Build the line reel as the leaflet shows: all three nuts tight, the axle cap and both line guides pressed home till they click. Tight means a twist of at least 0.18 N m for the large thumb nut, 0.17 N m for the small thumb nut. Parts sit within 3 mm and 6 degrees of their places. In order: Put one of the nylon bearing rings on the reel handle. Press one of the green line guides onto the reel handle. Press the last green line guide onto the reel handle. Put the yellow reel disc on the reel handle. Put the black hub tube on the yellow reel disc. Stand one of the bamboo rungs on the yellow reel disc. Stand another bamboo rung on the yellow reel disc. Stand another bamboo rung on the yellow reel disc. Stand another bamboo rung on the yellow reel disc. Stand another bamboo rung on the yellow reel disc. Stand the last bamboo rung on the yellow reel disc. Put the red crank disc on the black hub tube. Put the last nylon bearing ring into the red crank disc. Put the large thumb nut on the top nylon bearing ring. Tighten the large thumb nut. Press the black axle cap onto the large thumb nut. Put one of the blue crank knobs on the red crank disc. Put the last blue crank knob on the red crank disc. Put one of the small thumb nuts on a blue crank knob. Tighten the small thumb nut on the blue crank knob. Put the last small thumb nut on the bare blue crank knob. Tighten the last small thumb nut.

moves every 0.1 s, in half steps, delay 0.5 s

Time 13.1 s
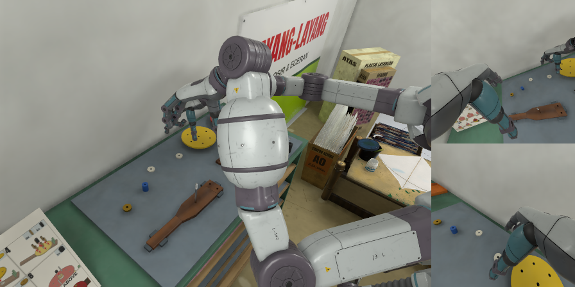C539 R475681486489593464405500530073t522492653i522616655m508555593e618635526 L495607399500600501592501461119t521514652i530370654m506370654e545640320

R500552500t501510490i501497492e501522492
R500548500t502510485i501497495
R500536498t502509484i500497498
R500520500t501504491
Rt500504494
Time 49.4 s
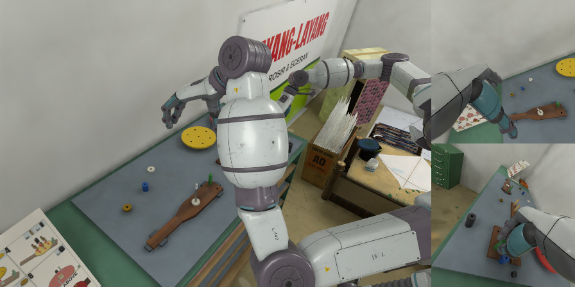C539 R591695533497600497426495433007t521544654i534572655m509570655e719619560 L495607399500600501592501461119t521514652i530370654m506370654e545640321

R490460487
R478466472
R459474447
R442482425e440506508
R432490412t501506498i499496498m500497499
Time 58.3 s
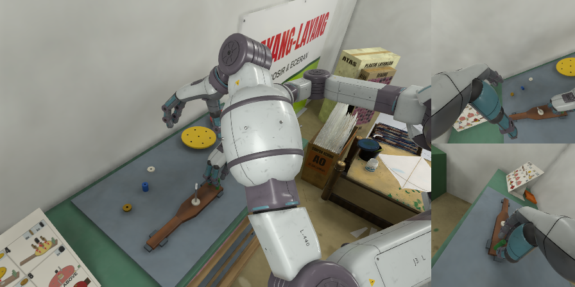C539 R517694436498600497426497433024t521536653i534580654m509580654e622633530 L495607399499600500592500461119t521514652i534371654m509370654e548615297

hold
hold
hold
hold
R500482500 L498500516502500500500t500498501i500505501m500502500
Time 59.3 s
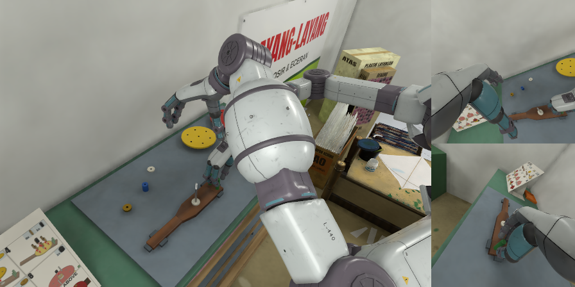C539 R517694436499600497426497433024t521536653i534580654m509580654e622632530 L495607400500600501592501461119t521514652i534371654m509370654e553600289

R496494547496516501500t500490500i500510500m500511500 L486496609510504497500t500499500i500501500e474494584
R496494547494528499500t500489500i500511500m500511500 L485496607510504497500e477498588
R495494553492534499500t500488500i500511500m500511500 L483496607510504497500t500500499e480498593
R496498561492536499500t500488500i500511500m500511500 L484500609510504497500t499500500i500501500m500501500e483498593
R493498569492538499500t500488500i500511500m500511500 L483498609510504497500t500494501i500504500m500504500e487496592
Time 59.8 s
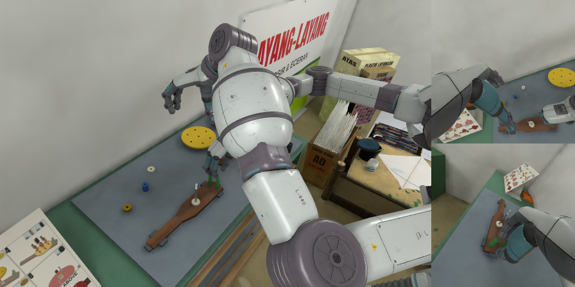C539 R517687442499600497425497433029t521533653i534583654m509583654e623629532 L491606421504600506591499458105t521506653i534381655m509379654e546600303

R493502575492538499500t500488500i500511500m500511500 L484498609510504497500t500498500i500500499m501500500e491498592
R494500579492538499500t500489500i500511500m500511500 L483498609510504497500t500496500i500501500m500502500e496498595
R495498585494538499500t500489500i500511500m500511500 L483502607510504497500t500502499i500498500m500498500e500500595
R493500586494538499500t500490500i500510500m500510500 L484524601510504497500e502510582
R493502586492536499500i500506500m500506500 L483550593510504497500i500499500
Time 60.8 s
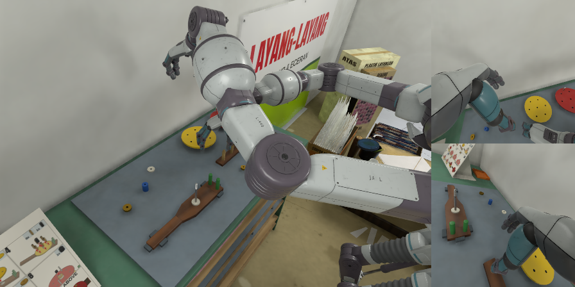C539 R513686478496599485401494491098t521499654i534617655m509617655e641629545 L483608478515597520586497450100t521502653i534382655m509382654e539598353

R492500584492538499500e517502508 L497610525502500500500
R492502580492538499500e513502504 L498610518
R495506573494538499500e508504503 L498612514
R496508563494536499500e504504501 L497610510
R497510557494536499500 L499612508
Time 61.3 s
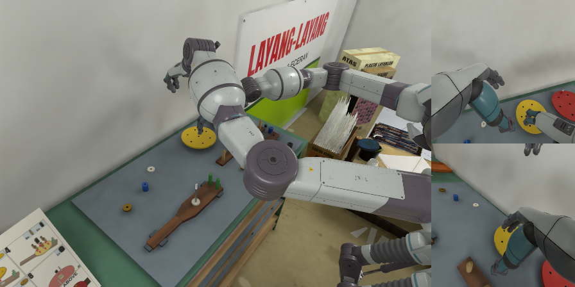C539 R511686501491597479403496526101t521497653i534618655m509618654e648630548 L481633493517595525585498448100t521503653i534382655m509382654e540611364

R496506545496532501500 L499608506
R497510539498524500500 L501610506e511550505
R495522543498512500500 L501606504e512546502
R494534549 L500598502e512544502
R499542536 L500578500
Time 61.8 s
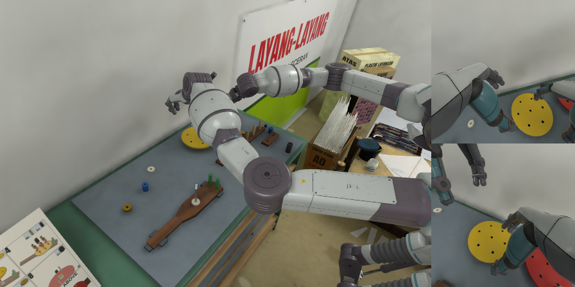C539 R509687520484596476418501557101t521497653i534618655m509618654e651631550 L480662497518595525585498448100t521503653i534382655m509382654e541626366

R500540516 L500550500
R499522504 L500522498
R500506500 L502508498
hold
hold
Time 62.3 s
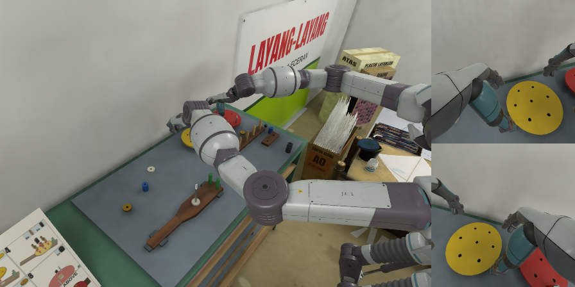C539 R508693533481595476427503569101t521497653i534618655m509618654e651633549 L480690499518595525585498448100t521503653i534382655m509382654e544639367

hold
hold
hold
hold
R500514500500500498500 L500514500
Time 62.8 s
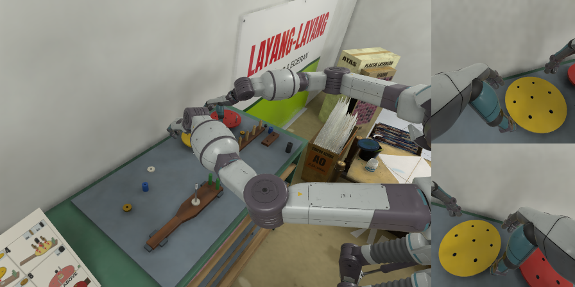C539 R508697533481595476427502568101t521497653i534618655m509618654e652635549 L480694498518595525585498448100t521503653i534382655m509382654e545643368

R498530500 L500528502500502502500
R498540498 L500540502
R496536499e493510495 L501536504
R495524495 L505526505
R493512491 L507512509
R493504489 L507502511
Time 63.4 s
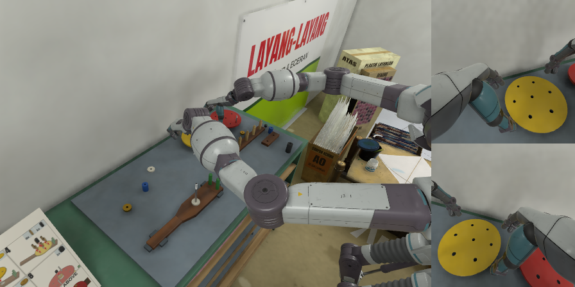C539 R508699534482595476427503568101t521497653i534618655m509618654e651635549 L480696498518595525585498448100t521503653i534382655m509382654e546643368

R493500489 L509500511
R491500489 L510500513
R490500487t502501500 L510500513t502499500
R492500487t504502500 L509500511
Rt506503500 Lt505497501
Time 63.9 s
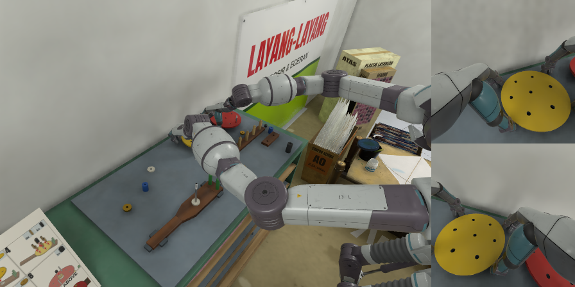C539 R506705532482595476427503568101t521497653i534618655m509618654e650638547 L481703500517595525585499447100t521503653i534382655m509382654e547647370

Ri502497501 Li502503501
Rt508504501i502496501 Lt507497501i503504501
R495498493i502495501 L505498507t507496501i503505501
R495488493t509504502i502494501 L505488507t508496501i503506501
R495472491t510505502 L507474507t508496502
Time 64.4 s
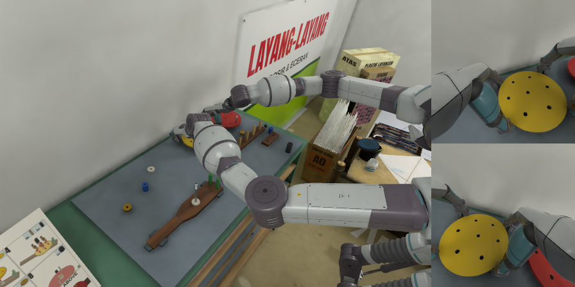C539 R505706531482595476427503569104t517495652i532621654m509618654e648639546 L482703502517595525585499447103t517504652i532379654m509382654e548647371

R495452489i503493501 L507454505t509496502i502507501e492474497
R496436486t510506502 L507440505t509495502e489468495
R496426484t511506501i503493501 L508428503t510494501i502507501e489468491
R496428480t511507501i502492501 L510428499t505496501i501504501m500502500e489470489
R495426474t511507501 L507428493t503493501i500505501m500503500e488468483
R494430469t512508502 L508430487t503491502i500506501m500504500e487470479
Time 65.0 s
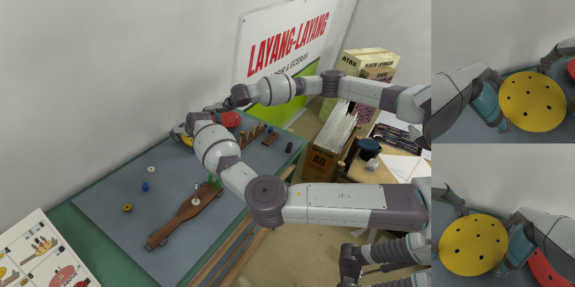C539 R505703531482595476427503569104t518495653i533621654m509618654e648638546 L482700502517595525585499447103t518504653i533379654m509382654e547646371

R494434456i502491502e488470500 L509436475t505492502i501506501e488474469
R495440448t510509502 L508440465t507495501i502506501m500501500e489476459
R496452436 L508454453t508498501i502505501m500499500
R497470426t510510501i501490501 L509470444502502498500m500498500
R496482420 L508484438t508499501
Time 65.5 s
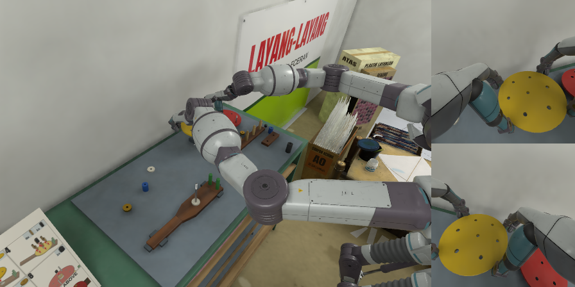C539 R505686529482595477427503569103t520495653i534620654m509618654e648631548 L482683500517595525585499447102t517504653i532379654m509383654e544637367

R496492418 L510494434i502504501
R498496418t510511502i500490501e470498484 L510498434m500499500e499502430
R498498418i500489501e470496484 L510498434i502505501e501500431
R498496418t509512502e467500482 L510498434t508496501i502506501m500501500e504502433
R498498418i501489502e465504478 L510500434e506504433
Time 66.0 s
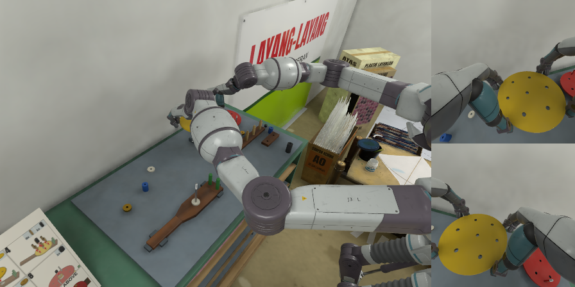C539 R506673517481595477427503569103t521496653i534620655m509618654e645626548 L482670487517595525585499447101t515503653i531378654m509385654e541633354

R496498418t509513502e465504478 L510500434t508495502i502507501e508502435
R496498418t509514502i501489502e465504476 L510498434t508496502i502506501
R498500418e463504474 L510500434t508497501m500499500
R498498418t510514502i501488502e460502473 L510500434
R498498418t510514502e460502471 L510500434t508495501m500501500
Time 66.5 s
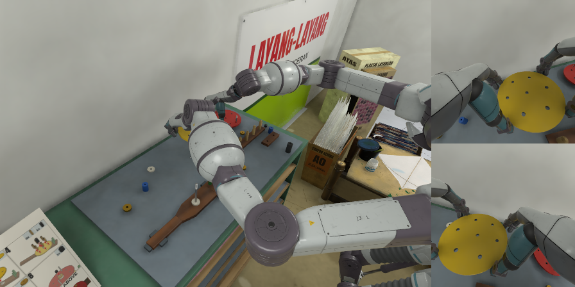C539 R506672497481595476427503569103t522495653i534619654m509618654e639626544 L483670468517595525585499447103t516504653i531378654m509384654e541634335

R498498418t510515502e460504469 L510500434m500501500
R498498418i501487501e460504467 L510500434t508497501m500499500
R498500418t510515502e457504465 L510500434t507498501
R498498418i501486501e457502463 L510498434i502506501
R498500418e457504461 L510502434t507499501i502505501
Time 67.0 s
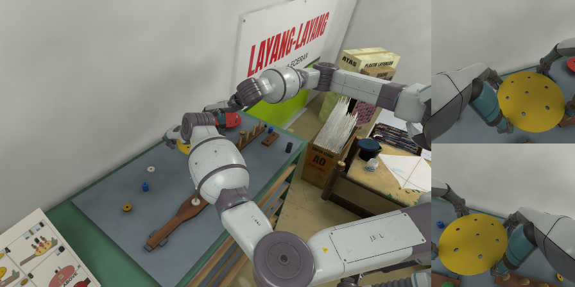C539 R506672478482595476427503568103t521496653i534620655m509618654e631627539 L483670449517595525585499447103t516504653i531377653m509384654e544634317

R498498418t510516502e457502459 L510500434
R498498418i501486501e456504457 L510500434
R498498420e458504457 L510500434
R498500422t510517502i501485502e458504455 L510502434t507496502i503506502
R499504426e462506456 L509508440t506495502i503507502
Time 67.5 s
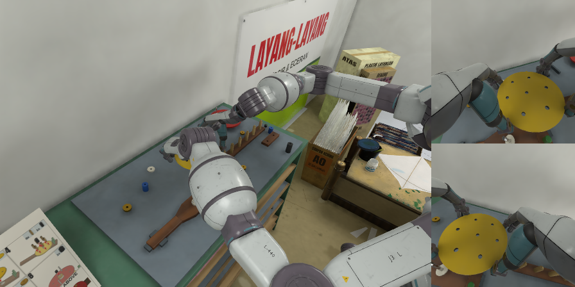C539 R507672459482595476427503568102t521496653i533620654m509618654e622628531 L484670430517595525585499447104t516504652i531377653m509383654e550633300

R498510434e467508460 L508512451m500501500
R496518454t510517502 L508520469t507492502i503510502m500502500
R497522474t510517502i501484502 L508524487t507487502i503512502m500505500
R497514488t510518502 L508516503t507485502i503513502m500505500
Ri502483502 Lt507487502
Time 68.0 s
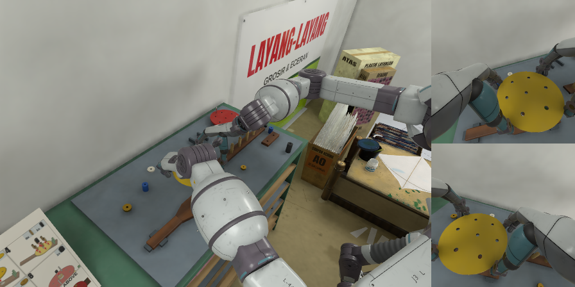C539 R507672439482595476427503568102t521496653i533619654m509618654e612629521 L484670410517595525585499448105t516506652i530376653m509383654e557631284

Lt507491502i503512502m500501500
Rt509518501 Lt507494501i503511502m500498500
Ri501482501 Lt506496501i503510502m500497500
Lt506497501i503509502m500496500
Ri501481501 Lt506497501i503508502m500497500
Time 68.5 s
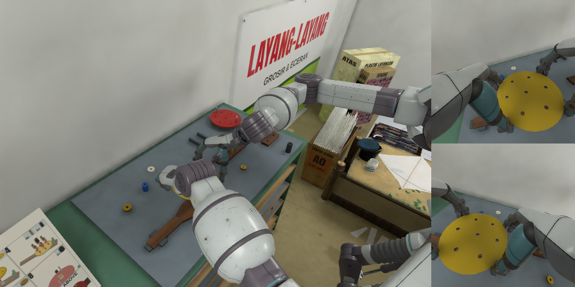C539 R507677430482595476427503569102t522497653i533620654m509618654e608632516 L485674401517595525585499448101t516503653i530376653m509387654e561632278

Lt506498501
R497500492 L509502507t506496501
R497504492t509519502 L509508509t507494502i503509502
R499508494 L509512511t507493502m500501500
R499510496500500500500t509520502i501481502 L512514513
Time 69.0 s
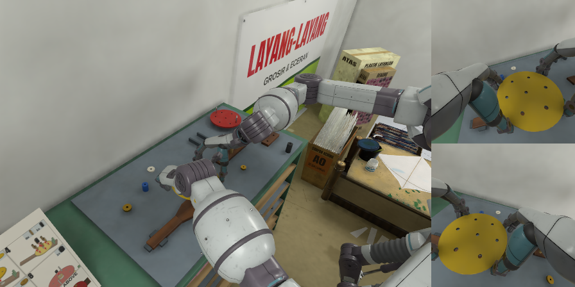C539 R508677430482595476427503569102t522497653i534620654m509618654e608632516 L485674401517595525585499448103t516504653i530376653m509386654e561631278

R499510496 L512514513502502498500t507492502i503510502m500502500
R499506494 L511510511t507491502
Rt509521502
Lt507492502
Lt507493502
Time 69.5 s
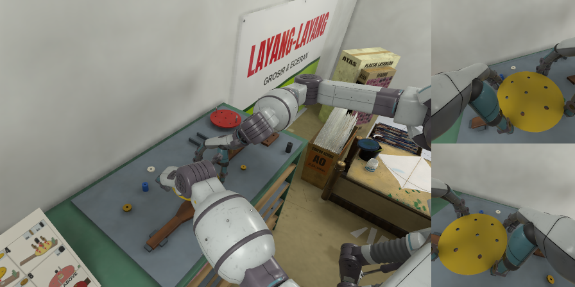C539 R508678431482595476427503569102t522496653i534619654m509618654e608632516 L485675402517595525585499448104t516505653i530376654m509385654e561632278

Ri500480502
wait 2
R495502493t510521502i501479502 L507504509t507491502i503511502m500501500
R495506493 L507506509
R497506492 L507506509
R497504492t510522502i501479501 L507506509
R495502493 L509506509500502502500
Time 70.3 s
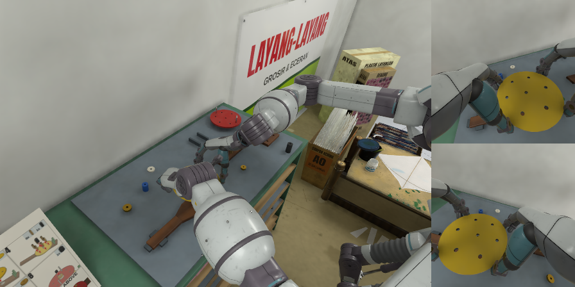C539 R508679431482596477428503569102t521497653i533619655m509618654e608633516 L485677402518595526585498448103t516504653i530376654m509386654e561633278

R495502493 Lt507492502
Ri501479501
L507502509
hold
hold
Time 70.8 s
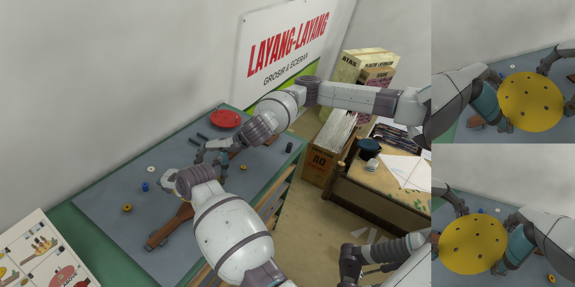C539 R508681431482596477428503569101t521497653i533619655m509618654e609634516 L485678402518595526585498448102t516504653i530376654m509387654e561633278

hold
R495504493t511523502 L509506509502502498500
R495510493500498500500 L509512509
R495512495e498500496 L507516509
R495512493e498498496 L507518509502500498500
R495514493 L509520509
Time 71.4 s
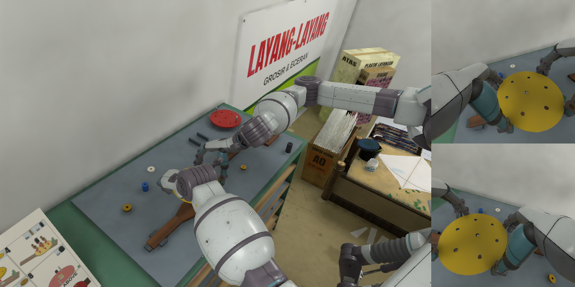C539 R508681431482596477428503569101t521497653i533618655m509618654e609635516 L485679402517595525585499448102t516504653i531376654m509387654e562633278

R495516493 L509520507
R495510493 L509514509
R495506493 L509508509
R497504492 L509506509
R497504492 L509506509
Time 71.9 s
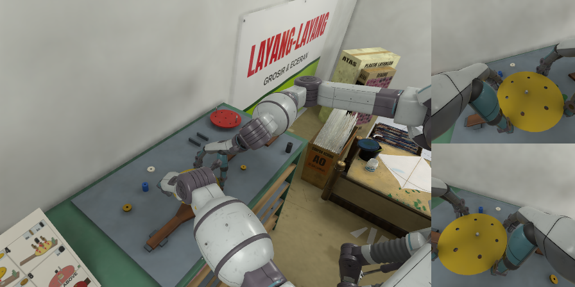C539 R508685431483596477427503568101t521497653i534618655m509618654e609635516 L485682402518595526586498449102t515504653i531376654m509387654e562634278

L507506509
hold
Rt511523502
hold
hold
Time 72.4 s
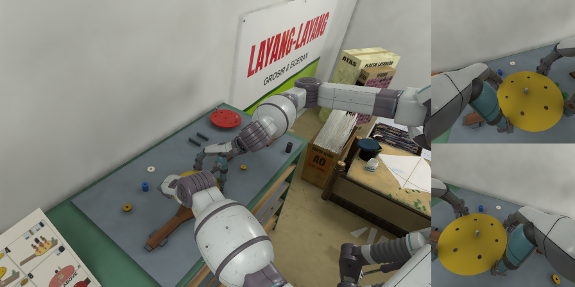C539 R508687431483596477427503568101t521497653i534618655m509618654e609636516 L486685402518595526586498449102t516504653i531376653m509387654e562635278

R495506493 L507508509
R495516493 L507516509500504500500
R495524493498498502500i501480502 L509526509
R495524493 L509528509
R497526492 L509530509
R497526490e497510492 L509530509t506493501
R495526491 L509530509
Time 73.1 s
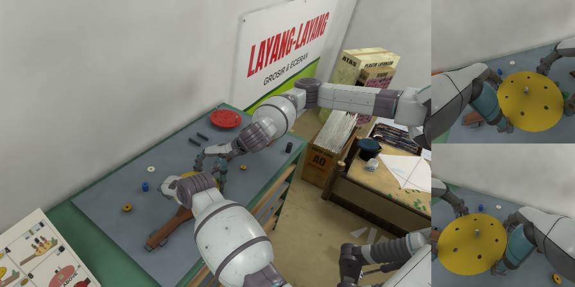C539 R508689431483596477427503568101t521497653i534618655m509618654e609637516 L485686402518595526586498449102t516504653i531376653m509387654e562636278

R495526493t510522502 L509530509
R495528493i501480501 L509532509t506494501m500499500e499506504
R495526493 L509530509t506496501i503510502m500498500
R495522493 L507526509t505497501i503509502
R495518493 L509522509t505498501m500498500
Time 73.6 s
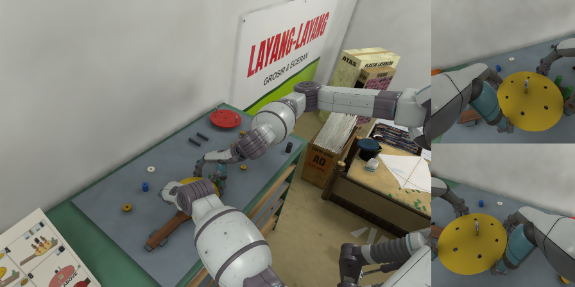C539 R508696431483596477427503568101t522498653i534618655m509618654e610641516 L485693402518595526586498448102t516504653i530375653m509387654e563638278

R495514493 L509518509i503508502m500498500
R495508493 L509512509
L509508509t506495502i504509502m500501500
Rt510520502i501484501m500503500 Lt504496501i502507501m500501500
R497498494t510516503i501488502m500506500e496494497 L507502507t502499500i501502500
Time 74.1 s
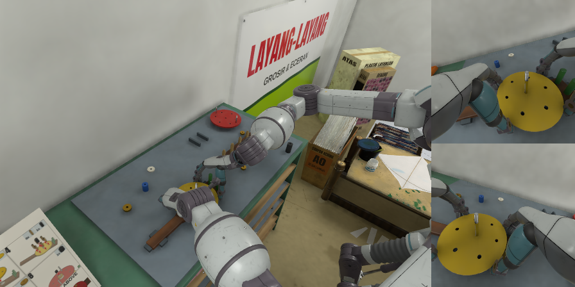C539 R508703431483596476427503568101t522497653i534617655m509618654e611645515 L485701402517595526586498448104t516505653i530376653m509385654e563640279

R499500496t510511503i501493503m500509500e498494500 L504502503t500501500i500499500m500499500
R500498500t510506502i501493503m500509500 L502502502m500498500
R502500502t508502501i500494503 L500502498t501502500i501500501
R501500504t506501500i500496502 L495502495i501501501m500498500
R502500504t503500500i500502500 L495502493t501504500i500499501m500496500
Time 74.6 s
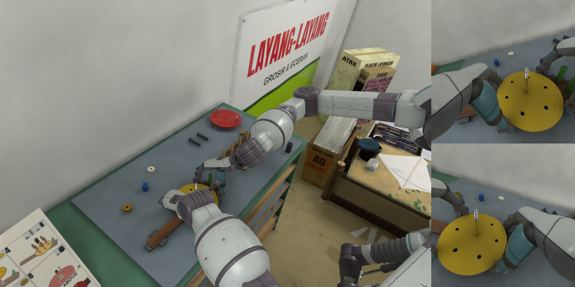C539 R508705431483596476427503568102t522497653i534618655m509620655e612646515 L485702402517595526586498448104t515504653i530375653m509385654e563641279

R503500506t501500500i500505499 L495500493t502506499i501500501m500491500
R503500506i500508498 L495500495t504506499i502497500m500488500
R505500507t498499499i500509497 L493500495i503498500
R505500505t496495499i500508498 L495500495t503502500i502499500
R502500504t494492498i500506498 Lt502501500
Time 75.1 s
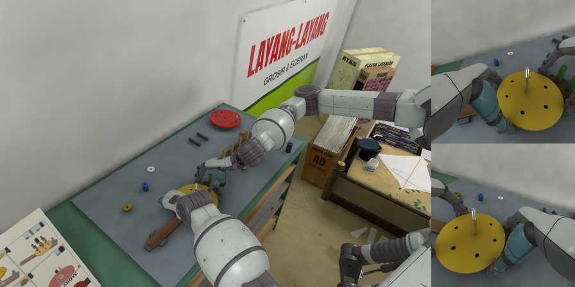C539 R509705432482595476426503567108t527495654i534617657m509630655e612645516 L485703401518595526585498447109t516507652i530372653m509382655e563641279

Rt495493498 L498500498i501500500
Lt501500500
hold
hold
hold
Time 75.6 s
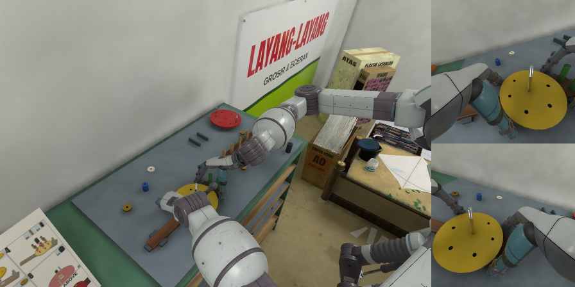C539 R510705434482595476426503568116t525492653i534626655m509630655e614646517 L484703400518595526585498447119t520514652i533370654m509370655e563641279

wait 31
R500482500 L500482500
R500462500 L500458500
R500438500e493466505 L500428498
R502430500e491458507 L498408496
R507440505 L493392493
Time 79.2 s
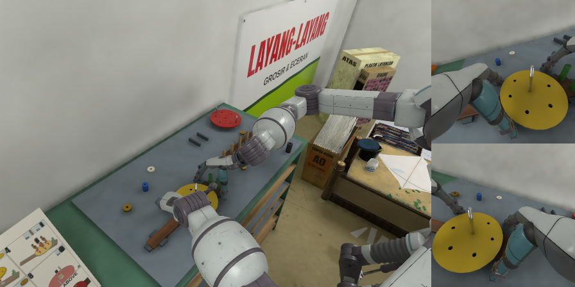C539 R510705434482595476426503568119t521487652i534629654m509630655e614646517 L484703400518595526585498447119t521514652i534371654m509370655e563641279

R518464514t500507502i499496501m500499500 L489396489e493460495
R536478528502494498500t500511502i499492501m500495500 L482408484495508505500
R554484544504488498500t500513501i500490501m500492500 L475424477489516511500
R567492552506480497500t500512500i500490500m500489500e563482567 L468448470484522516500
R572494555508474499500t500510500i500490500m500489500e571476570 L461466463480526519500
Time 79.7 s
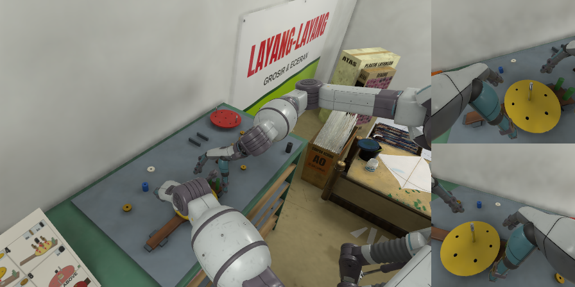C539 R510692434482595476426503568119t521487652i534629654m509630655e613640518 L483686399518595526585498447119t521514652i534371654m509370655e563637277

R573498555508472497500t500510500i500490500m500489500e579478569 L461486461480526519500
R575500555508474497500t500510500i500490500m500489500e583482564 L463498462480524517500
R573500555506476497500t500511500i500490500m500489500e586482560 L472504471484520514500
R573500555506478497500t500510500i500490500m500489500e588480555 L482504482489514509500
R573498555506478497500t500509500i500489500m500489500e591478551 L486510484495508505500
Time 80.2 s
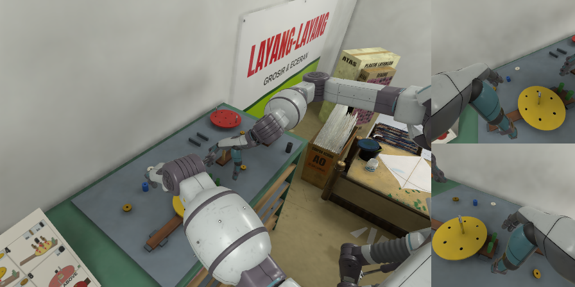C539 R523687444485596478420501559096t522502653i534616655m509620655e622635529 L477666393511598515578501437119t521514652i534371654m509370655e561628277

R575500555506478497500t500508500i500489500m500489500e595480547 L486518484498502502500
R575500555506478497500t500508500i500489500m500489500e596480540 L489514489
R573500555506478497500t500509500i500494500m500489500e600478538
R573500555506478497500t500502500i500495500m500495500e603478533
R573500555506478497500t500503500m500496500e602476527 L502498500
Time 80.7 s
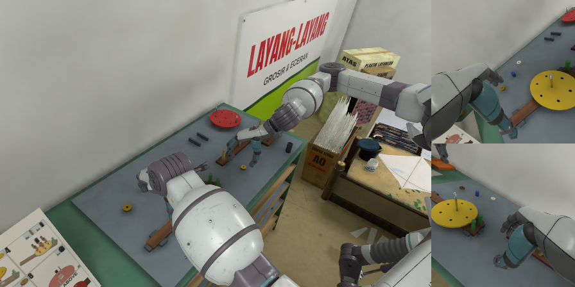C539 R543687459491598482408498540064t522517653i533601655m509603655e644630546 L469666384500600501565500424119t521514652i534371654m509370655e559626279

R573500555506478497500t500501499i500497499e606476523
R575500555506478497500t500505499i500496499m500497499e607474517
R575500555506478497500t500502500i500499500m500499500
R573500555508478497500t500502500i500499500m500499500
R573502555508478497500t500499500i500502500m500501500
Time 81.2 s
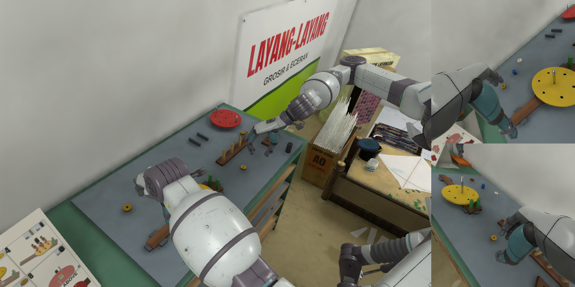C539 R563686473495599487402497520041t522527654i533588655m509588655e670625557 L467668382500600500565501424119t521514652i534371654m509370655e560627279

R573502555508476497500i500501500
R573504553508472497500
R569506552508470497500
R563510549506480497500
R554514542
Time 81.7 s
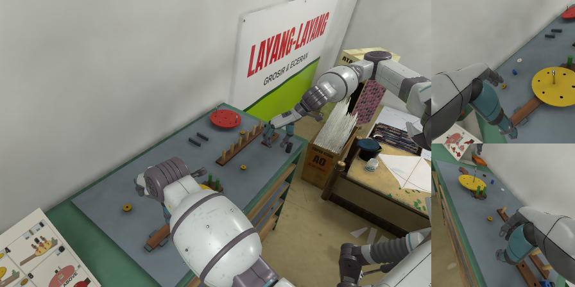C539 R583686488498600494400498499035t522530653i533585654m509586654e699618562 L467668382500600500565501424119t521514652i534371654m509370655e560627278

R533520524
R513522510
hold
R498506500
hold
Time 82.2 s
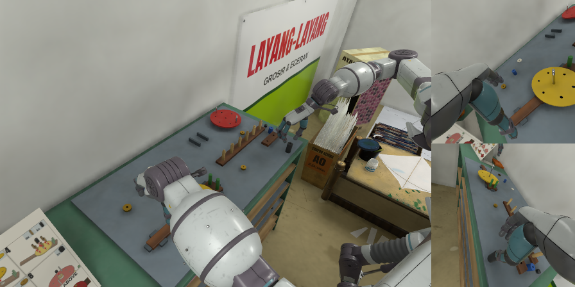C539 R602688502500600500402500478037t522529653i533586654m509587654e726614559 L467668382500600500565501424119t521514652i534371654m509370655e560627278

hold
hold
hold
hold
R500516502
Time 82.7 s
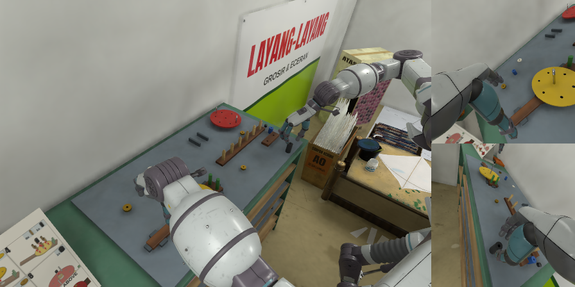C539 R604691504500600500402500478037t522529653i533586654m509587654e732613558 L467668382500600500565500424119t521514652i534371654m509370655e560627278

R500534502
R500542502
R500538502
R500524502
hold
hold
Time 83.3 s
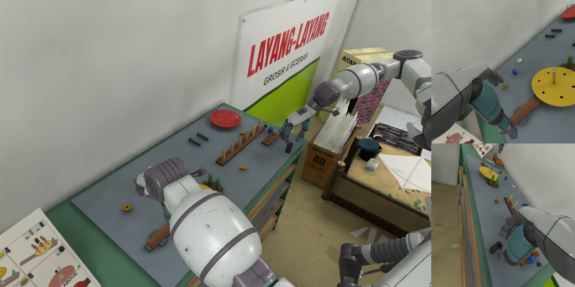C539 R605692505500600500402500479037t522529653i533586654m509587654e731614558 L467668382500600500565500424119t521514652i534371654m509370655e560627279

Rt500501500i500499500m500499500
Rt500504500i500495500m500496500
hold
Rt500504500i500495500m500496500
Rt500503500i500495500m500496500
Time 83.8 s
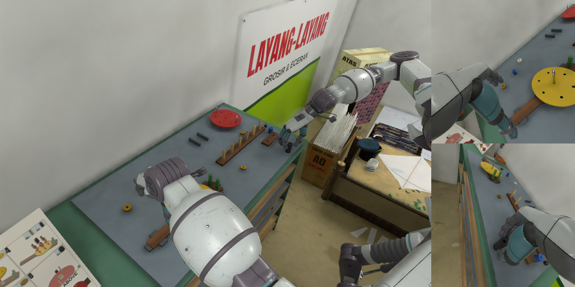C539 R605700505500600500402500478037t522529653i533586654m509587654e730615558 L467668382500600500565500424119t521514652i534371654m509370655e560627279

Rt500503500i500495500m500496500
Rt500503500i500495500m500496500
Rt500503500i500495500m500496500
Rt499503500i500495500m500496500
Rt499499500i500499500m500496500
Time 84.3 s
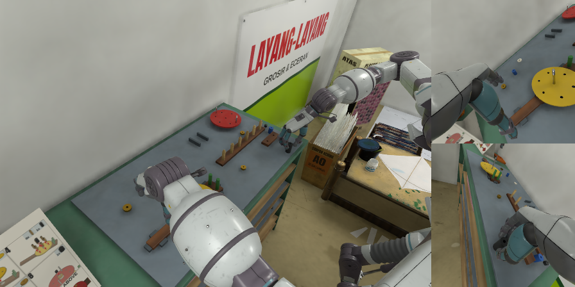C539 R605700505500600500402500479028t522534653i533581655m509582654e730615558 L467668382500600500565500424119t521514652i534371654m509370655e560627278

Rm500496500
Rt500501500i500498499m500501500
Rt501506499i500496499m500500499
Rt501509498i499495499m500499499
Rt501506499i499497499
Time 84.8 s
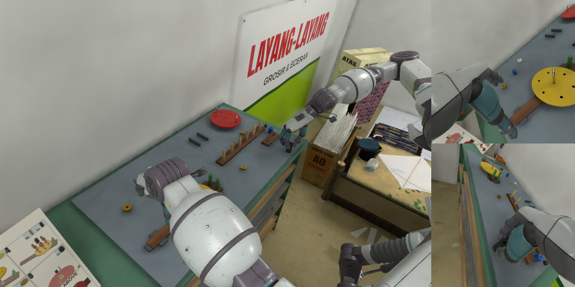C539 R605700505500600500402500479018t521536653i534574655m509576654e730615558 L467668382500600500565500424119t521514652i534371654m509370655e560627278

Rt501504499
Rt501505499i499496499
Rt501506499m500498499
hold
hold
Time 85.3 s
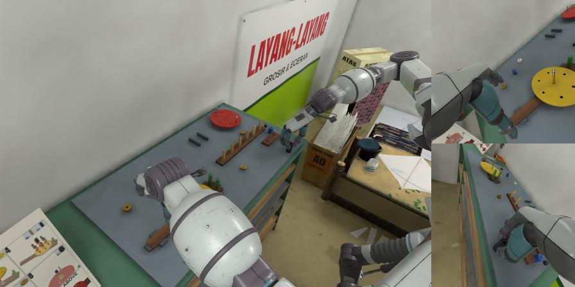C539 R605700505500600500402500479017t521537653i534573655m509575654e730615558 L467668382500600500565500424119t521514652i534371654m509370655e560627278

hold
R500484500 L498498488
R498462498 L499498474
R496434497 L500494456
R493412491 L501494445
R482400482 L500500452
R469402476t501507498i500495498e463484511 L498508468
